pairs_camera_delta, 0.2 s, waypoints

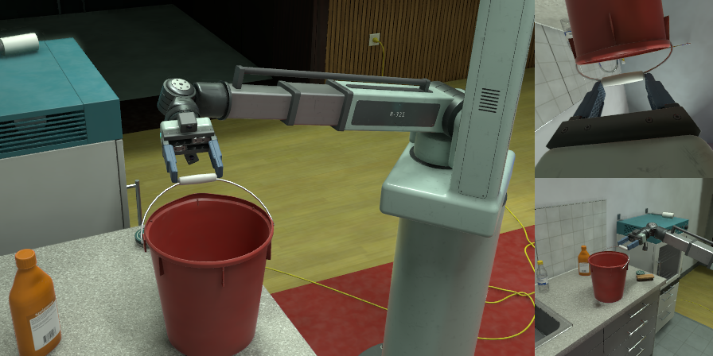R -128 -13 1254, 26 67 -69, 96 -11 25, 71. Camera 863, 2 -88 -47

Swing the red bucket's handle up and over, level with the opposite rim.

position x=-2 y=+19 z=+21 grip=-2
